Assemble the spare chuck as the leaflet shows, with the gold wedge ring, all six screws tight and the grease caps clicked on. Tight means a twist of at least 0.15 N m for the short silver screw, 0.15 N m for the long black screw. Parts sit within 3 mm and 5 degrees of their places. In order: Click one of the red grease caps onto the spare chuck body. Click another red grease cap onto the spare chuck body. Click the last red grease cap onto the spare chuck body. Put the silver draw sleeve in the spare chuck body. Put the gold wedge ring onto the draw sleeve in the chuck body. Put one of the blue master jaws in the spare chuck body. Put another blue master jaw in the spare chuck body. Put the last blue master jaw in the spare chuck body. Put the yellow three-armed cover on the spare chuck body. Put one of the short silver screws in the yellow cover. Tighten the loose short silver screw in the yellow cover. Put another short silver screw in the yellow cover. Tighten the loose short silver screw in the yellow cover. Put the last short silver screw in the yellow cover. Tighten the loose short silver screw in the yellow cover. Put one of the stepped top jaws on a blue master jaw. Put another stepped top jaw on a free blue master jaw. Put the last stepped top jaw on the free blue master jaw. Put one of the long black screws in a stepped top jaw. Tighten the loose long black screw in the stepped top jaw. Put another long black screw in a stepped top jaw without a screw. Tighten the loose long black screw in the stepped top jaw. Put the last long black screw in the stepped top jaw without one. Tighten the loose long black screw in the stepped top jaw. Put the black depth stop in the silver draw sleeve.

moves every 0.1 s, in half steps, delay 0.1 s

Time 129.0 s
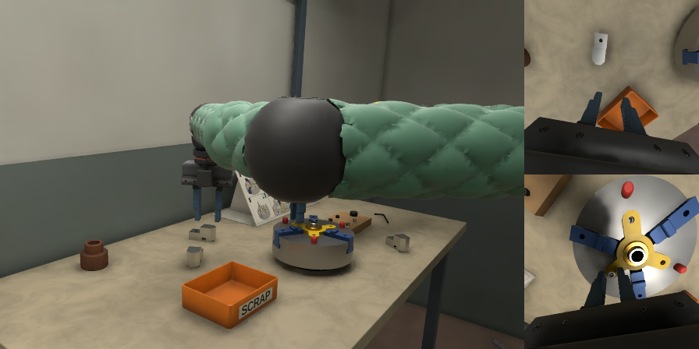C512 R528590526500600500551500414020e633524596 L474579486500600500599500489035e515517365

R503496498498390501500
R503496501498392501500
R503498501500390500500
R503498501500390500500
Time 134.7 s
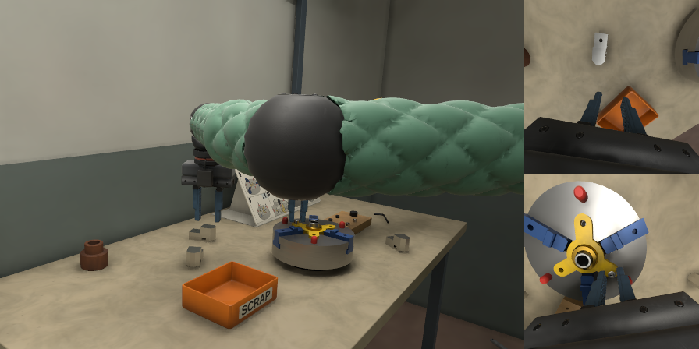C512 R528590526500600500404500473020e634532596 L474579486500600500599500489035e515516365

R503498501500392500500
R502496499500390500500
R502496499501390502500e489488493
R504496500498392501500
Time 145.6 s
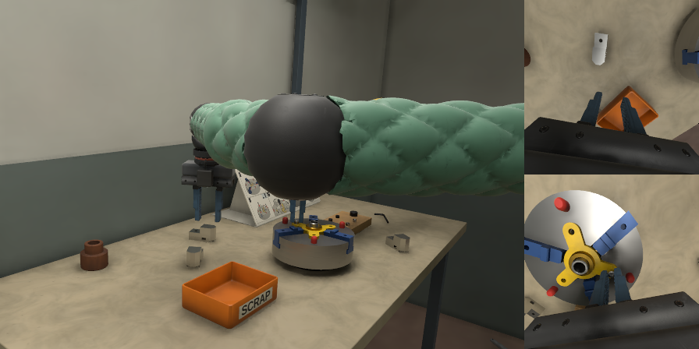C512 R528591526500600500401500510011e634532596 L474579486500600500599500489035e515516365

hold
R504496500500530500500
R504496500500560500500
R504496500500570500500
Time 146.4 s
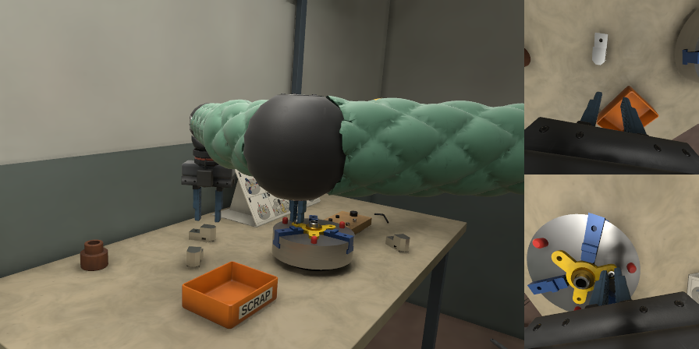C512 R528591526500600500420500560011e634534596 L474579486500600500599500489035e515516365

R502498499500500500500
R502498499500500500515
R502498499500500500509
hold
R503496501
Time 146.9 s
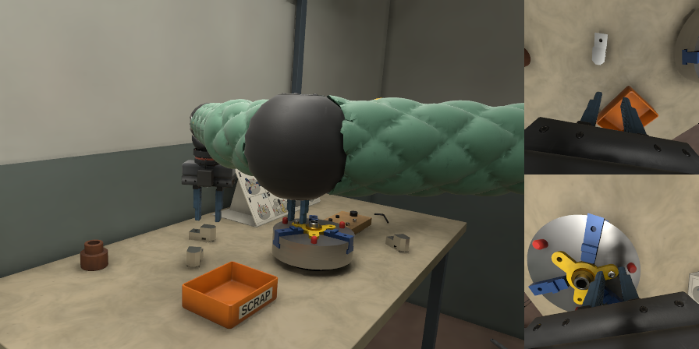C512 R528591526500600500420500561020e634534595 L474579486500600500599500489035e515516365

hold
hold
hold
R504484500
R505472501501496502500
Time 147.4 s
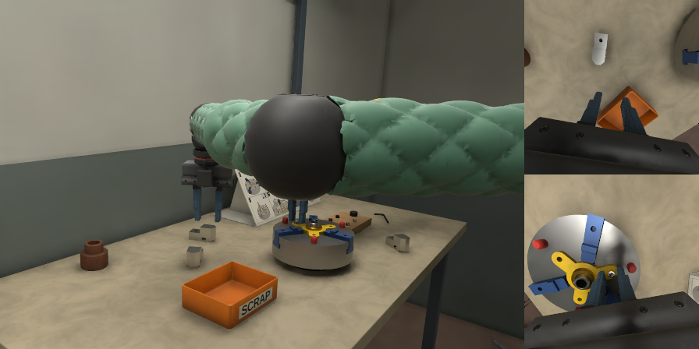C512 R528591526500600500420500560020e634534595 L474579486500600500599500489035e515516365

R512468509501476502500
R521472520500452500504
R531480531499430498500
R536486535498414501500
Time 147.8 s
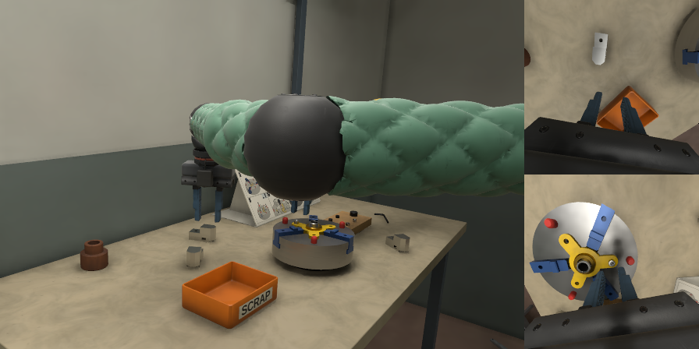C512 R531585529500600501408500539024e636531598 L474579486500600500599500489035e515516365

R537492537498410501500
R538494538500408500500e531492522
R538498538500406500500e530492520
R537498537500408500500
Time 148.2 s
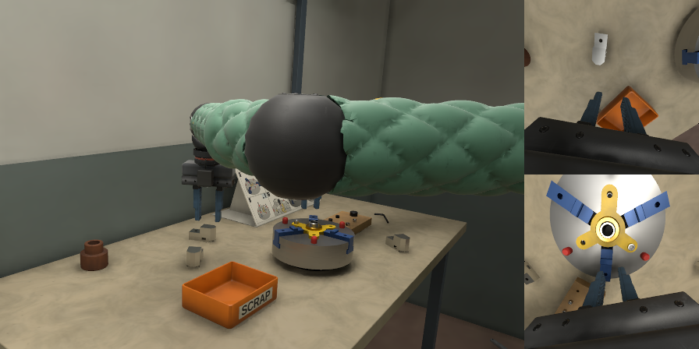C512 R538584537499600500404499473024e645528604 L474579486500600500599500489035e515516365

R539500536500406500500
R540502537500408500504
R538502538500408500500
R537502537500410500500
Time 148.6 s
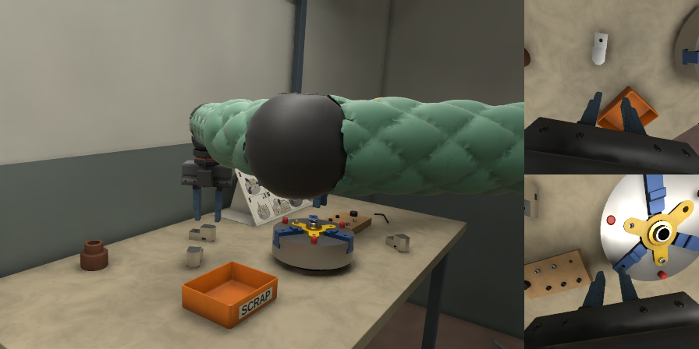C512 R546585545500600500444499417024e654527610 L474579486500600500599500489035e515516365

R538502538500408500500
R537504537500408500500
R537504537500408500500e531496514
R537504537500410500500
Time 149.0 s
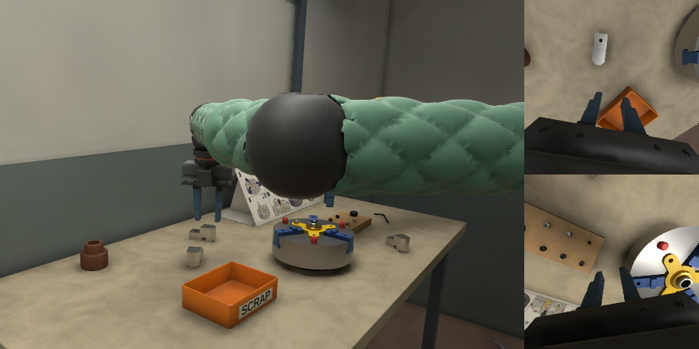C512 R554586553500600500510500400028e664527614 L474579486500600500599500489035e515516365

R538504538500408500500
R538506538500410500504
R540508537500408500500
R539510536500408500500
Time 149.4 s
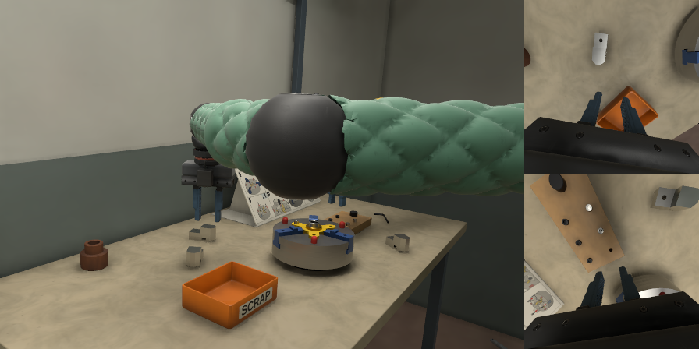C512 R561588561500600500571500429032e673525618 L474579486500600500599500489035e515516365

R538514538500406500500e534500511
R538518538500408500500
R534522536500412500500
R532530532502420499500
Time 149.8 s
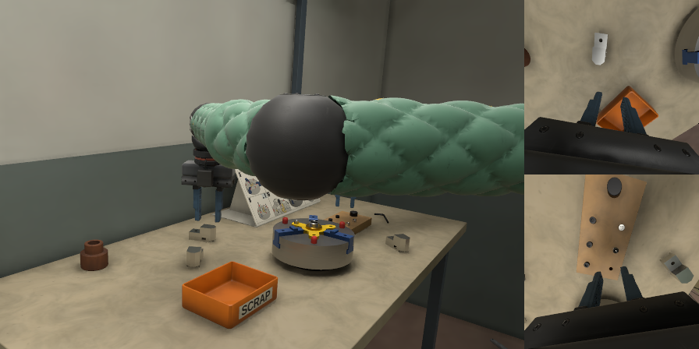C512 R569592570500600500600500491032e683525621 L474579486500600500599500489035e515516365

R525530523500442500500
R514526513500470500500
R507516505500488500500
hold
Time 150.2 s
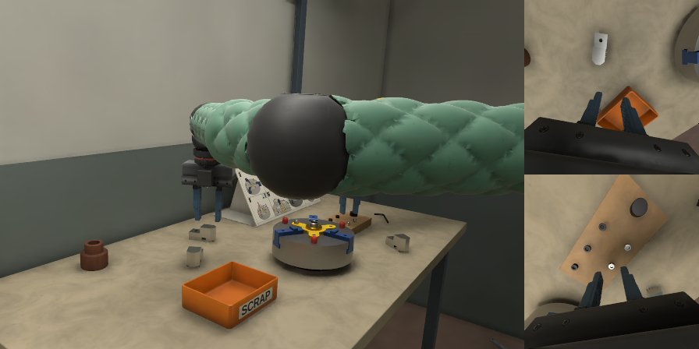C512 R573598574500600501596500527032e689527623 L474579486500600500599500489035e515516365

hold
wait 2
R502508499
R502520499
R502532499
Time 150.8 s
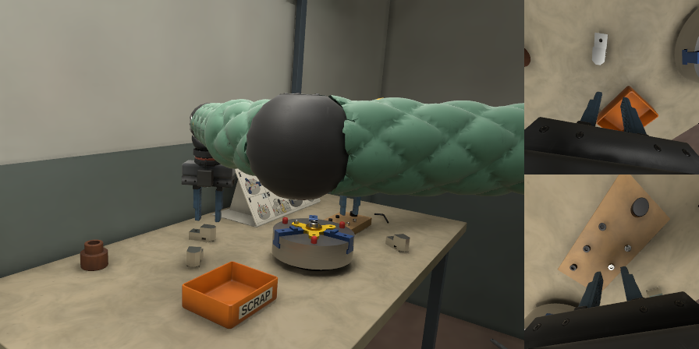C512 R573599574500600500596500527032e689528623 L474579486500600500599500489035e515516365

R503534501
R503526501e488514495
R503512501e489506497
R502502499
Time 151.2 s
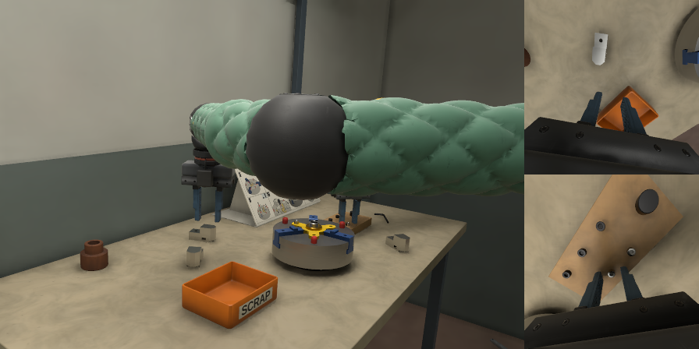C512 R573606574501600500596499527032e688531622 L474579486500600500599500489035e515516365

hold
hold
R503498501498500501468
hold
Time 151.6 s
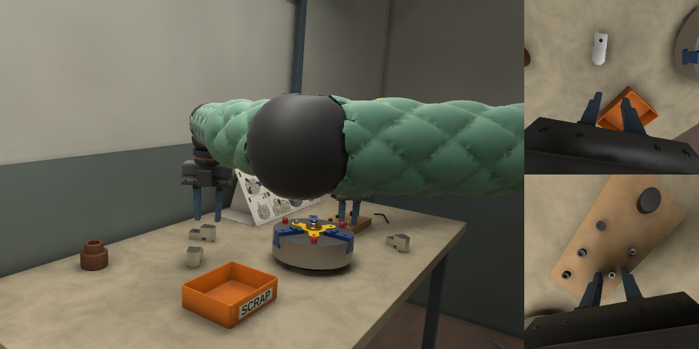C512 R573607574500600500596500527032e688531622 L474579486500600500599500489035e515516365

hold
hold
hold
R502486499
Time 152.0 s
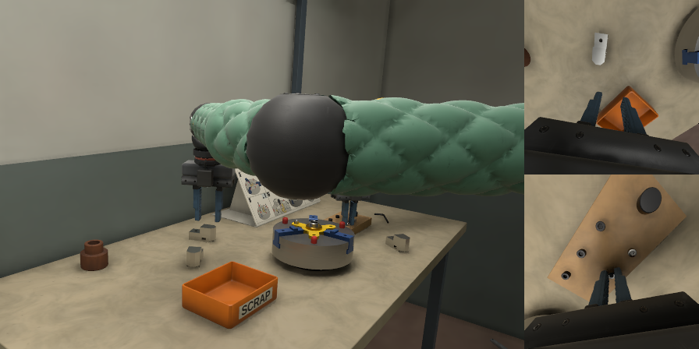C512 R573607574500600500596500527012e688531622 L474579486500600500599500489035e515516365

R503472501
R503454501
R504444500
R503452498
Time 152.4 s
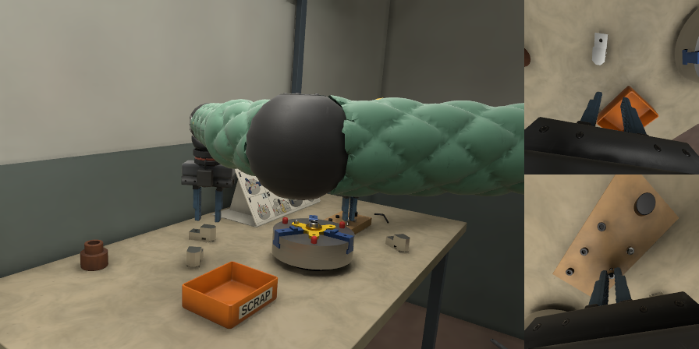C512 R573602574500600500596500527012e689529623 L474579486500600500599500489035e515516365

R502466499
R502482499
hold
R503498501
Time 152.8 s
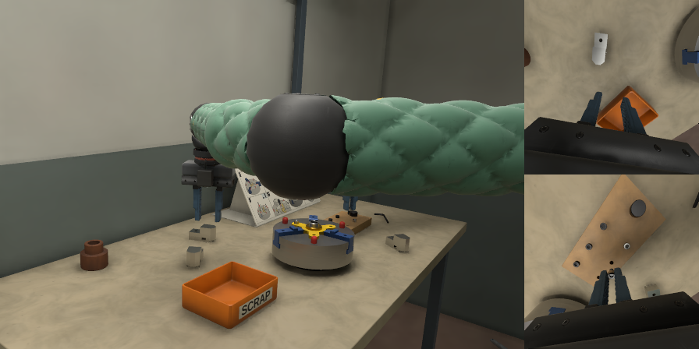C512 R573594574500600500596500527012e689526623 L474579486500600500599500489035e515516365

hold
hold
hold
R498490492500492500500
R493482479500480500500
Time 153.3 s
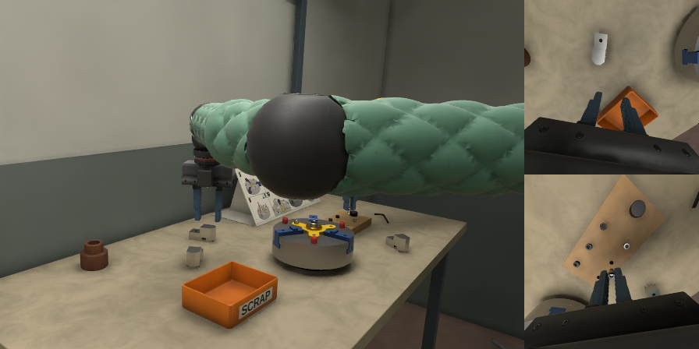C512 R573594574500600500596500528012e689526623 L474579486500600500599500489035e515516365

R482476457501460502500
R473472437501442502500e441488485
R466468420500426500500e424482479
R461464407500416500500
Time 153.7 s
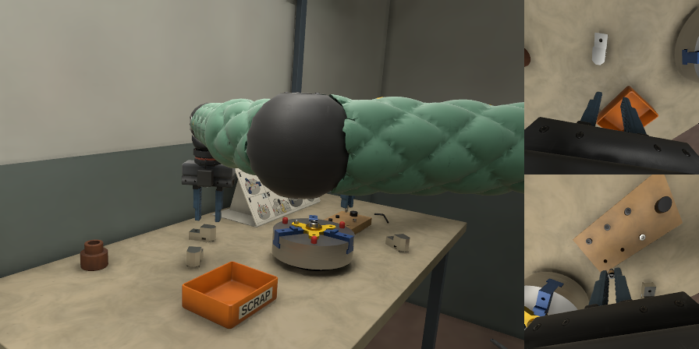C512 R568589563500600500581500559012e682524621 L474579486500600500599500489035e515516365

R460466405500414500500
R460466405500410500500
R464472408500412500500
R464478408498414501500
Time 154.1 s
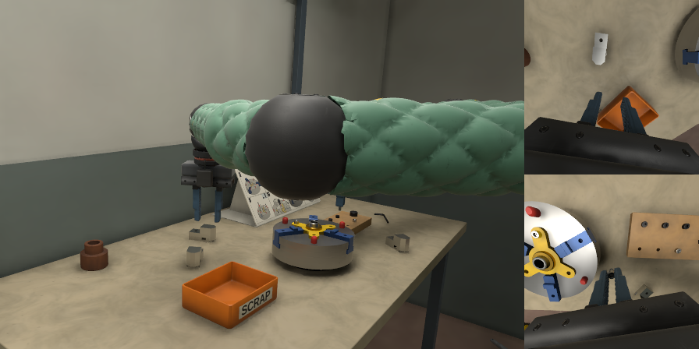C512 R559583542500600500527500596012e665520615 L474579486500600500599500489035e515516365

R466488416498422501500
R470498427501432502500
R480510454501454502500e451510470
R492518477498476501500e471510482
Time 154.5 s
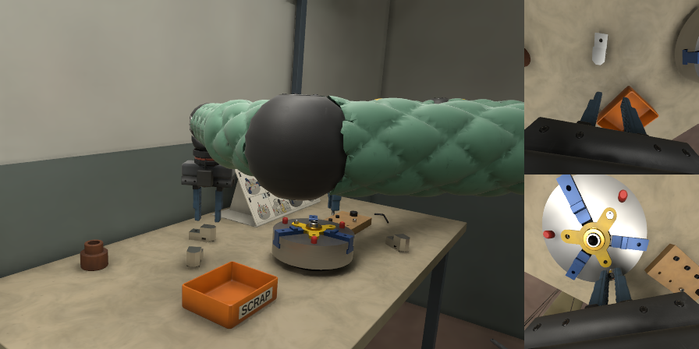C512 R551582525500600500473500596012e649519607 L474579486500600500599500489035e515516365

R501512493e485512490
R503504498500498500500
R503494501
hold
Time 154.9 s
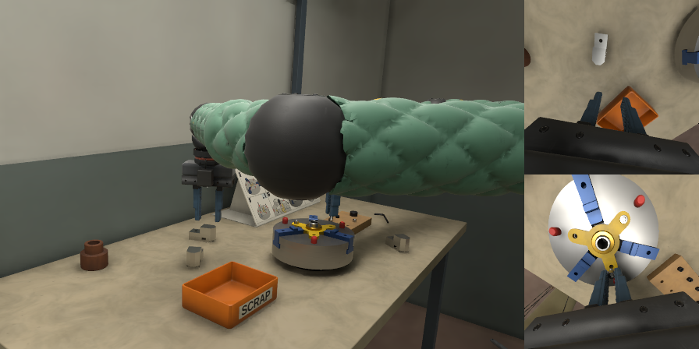C512 R550584523500600500466500594012e647520606 L474579486500600500599500489035e515516365

R503498501
R503506501
R503516501
R503520501
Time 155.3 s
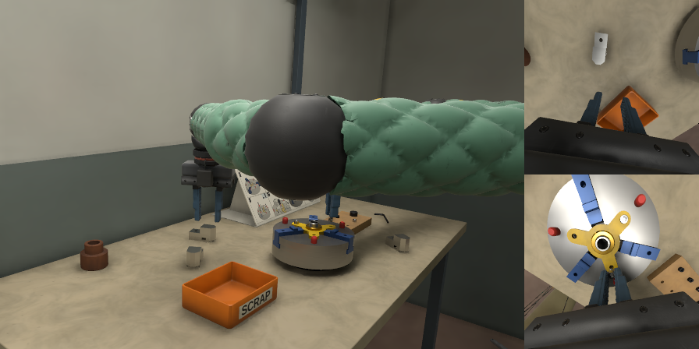C512 R550585523500600500466500594012e646520606 L474579486500600500599500489035e515516365

R503520501
R503516501
R503512501
hold
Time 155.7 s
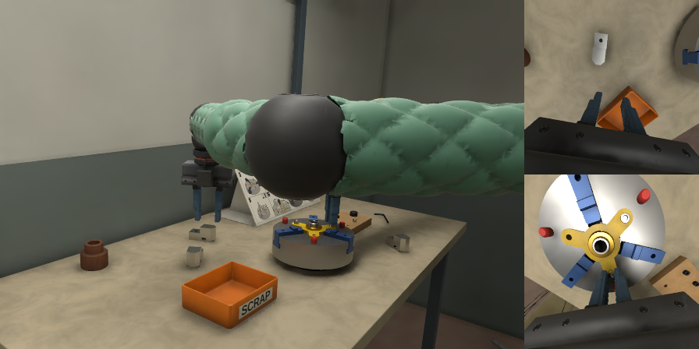C512 R550590524500600500466500594012e646523605 L474579486500600500599500489035e515516365

hold
hold
R503500501501546502500
R503500501501592502500
R503500501500610500500
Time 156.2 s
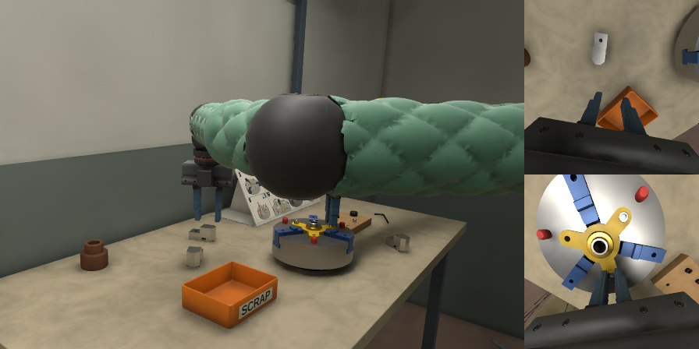C512 R550590524500600500478500598012e646524605 L474579486500600500599500489035e515516365

R503500501500610500500
R503500501500610500500
R503500501500608500500e492514493
R503500501500610500500
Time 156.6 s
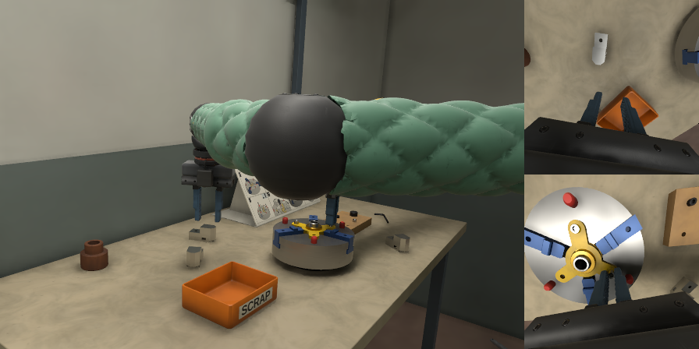C512 R550590524500600500556500583012e647526605 L474579486500600500599500489035e515516365

R503500501500610500500
R503500501500610500500
R503500501500610500500
R503500501500610500500
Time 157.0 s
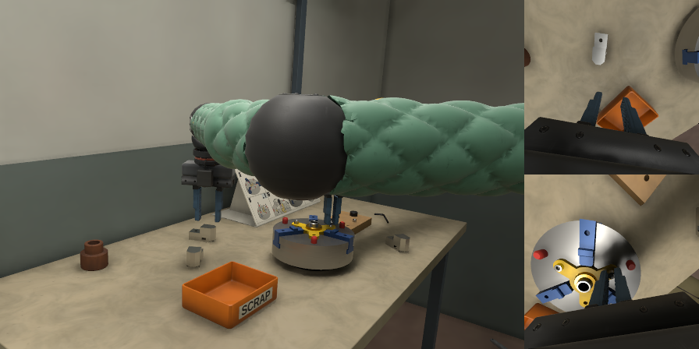C512 R550590524500600500599500515012e647528605 L474579486500600500599500489035e515516365

R503500501502608499500e492514493
R503500501502610499500
R503500501500610500500
R503500501500612500500
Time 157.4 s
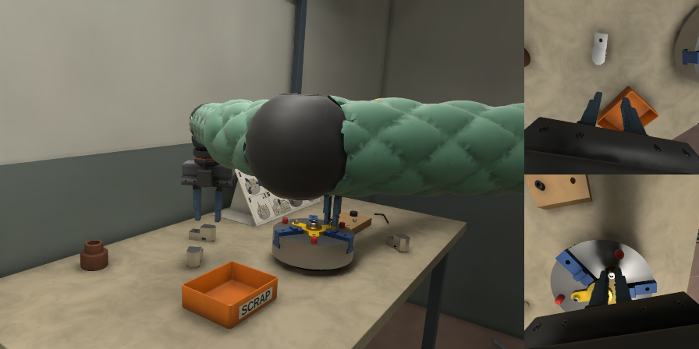C512 R550590524501600500579500439012e647530605 L474579486500600500599500489035e515516365

R503500501500610500500
R503500501501612502500
R503500501500610500500e494516494
R503500501500610500500
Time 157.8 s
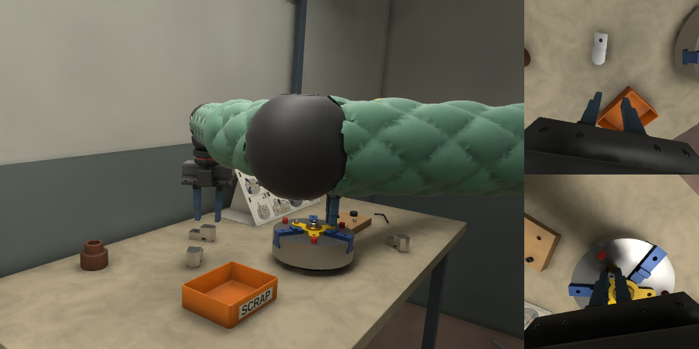C512 R550590524500600500509500400012e647534605 L474579486500600500599500489035e515516365

R503500501500610500500
R503500501500610500500
R503500501502610499500
R503498501500610500500
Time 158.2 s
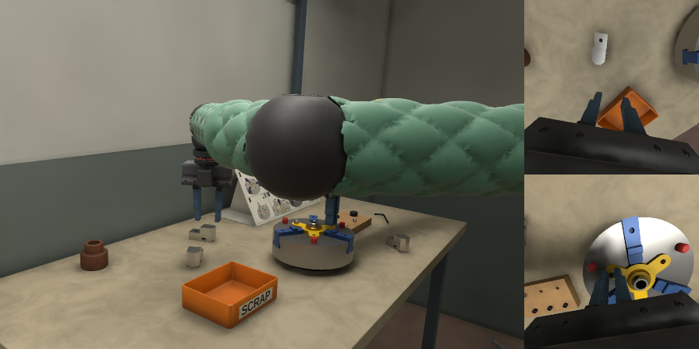C512 R550590524500600499434500425012e648537605 L474579486500600500599500489035e515516365

R503498501500610500500
R503498501500610500500
R503498501500612500500e496520493
R503500501500610500514
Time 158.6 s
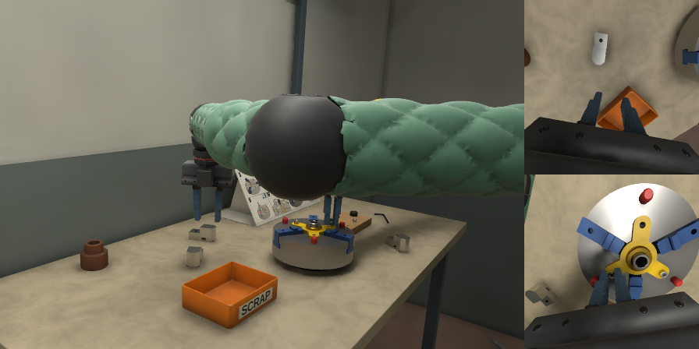C512 R550590524500600499400500497012e648541604 L474579486500600500599500489035e515516365

R503500501500576500508
R503498501500532500500
R503498501500506500500
hold
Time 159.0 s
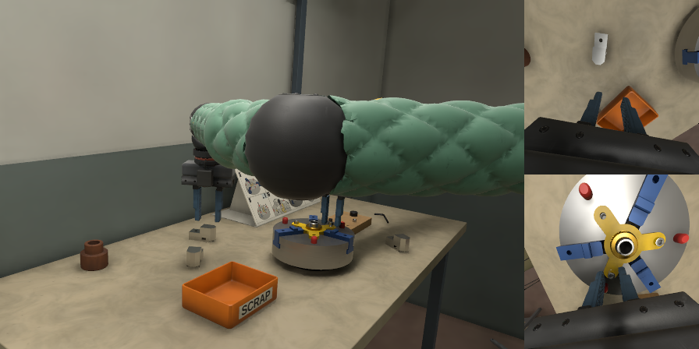C512 R550591524500600499414500550020e648544604 L474579486500600500599500489035e515516365

R503494498500468500500
R503490498500422500500
R502492499500396500500
R503496501500392500500
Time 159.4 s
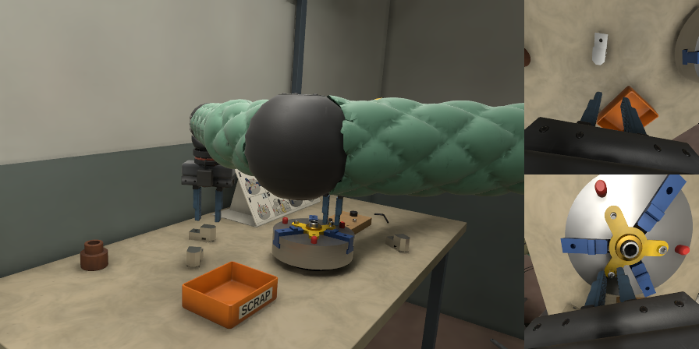C512 R550590524500600499403500526020e648542604 L474579486500600500599500489035e515516365

R503496501500392500500
R503496501500390500500e493482499
R503496501500392500500
R503496501498392501500
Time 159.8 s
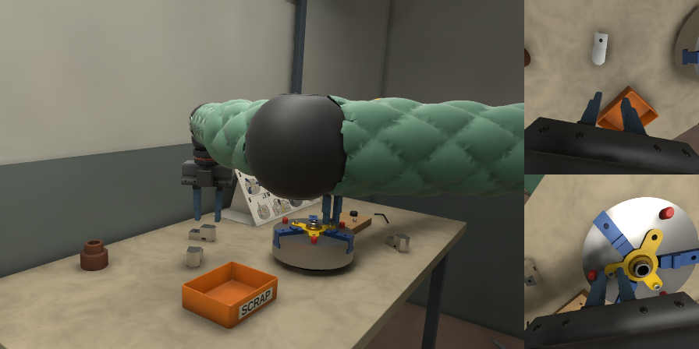C512 R550590524501600500415500448020e647538604 L474579486500600500599500489035e515516365

R503496501498394501500
R504498500500392500500
R504498500500392500500
R503496501500392500500
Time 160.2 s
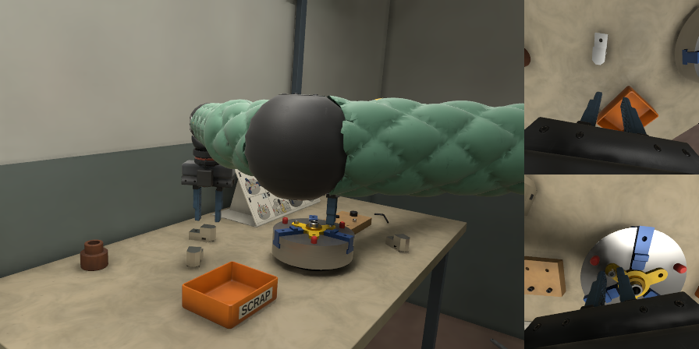C512 R550590524501600500480500402020e647535605 L474579486500600500599500489035e515516365

R503496501498394501500e495486499
R502496499498392501500
R503498501500392500500
R503498501500390500500
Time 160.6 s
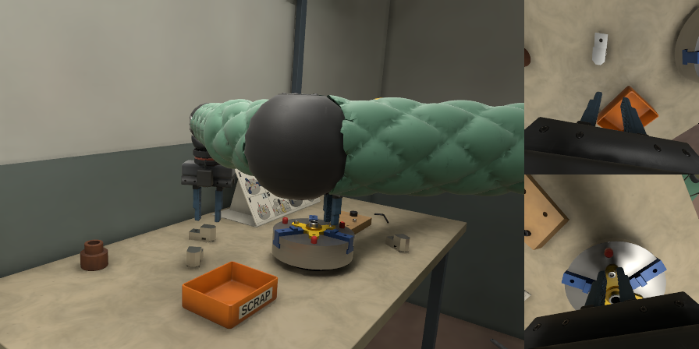C512 R550590524501600500557499418020e647531605 L474579486500600500599500489035e515516365

R503496501498390501500
R503496501498392501500
R503498501500390500500
R502498499500394500500
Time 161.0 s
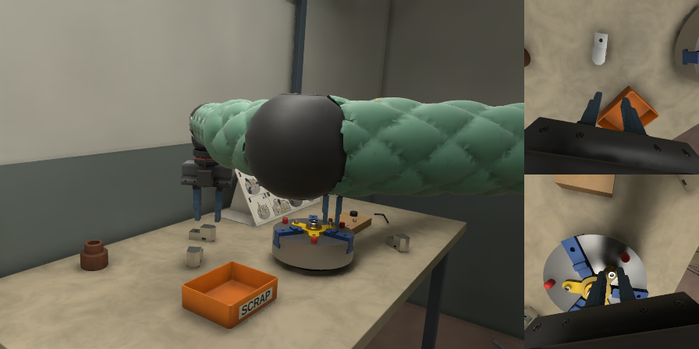C512 R550590524500600500599500487020e647529605 L474579486500600500599500489035e515516365

R502496499500392500500e490492494
R504496500500392500500
R504496500500390500500
R503498501498392501500
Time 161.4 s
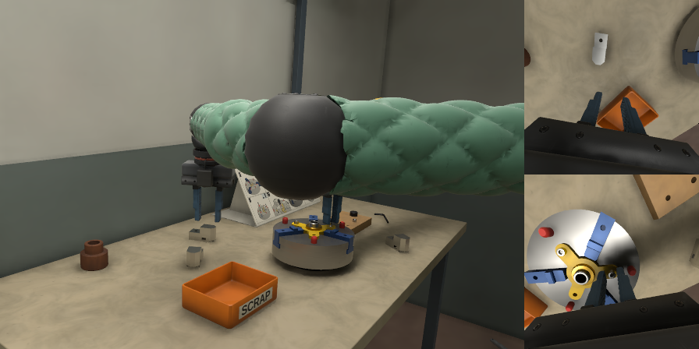C512 R550590524500600501578499563020e646526605 L474579486500600500599500489035e515516365

R503498501498392501500
R503498501500392500500
R503496501500392500500e490490494
R502496499500392500500
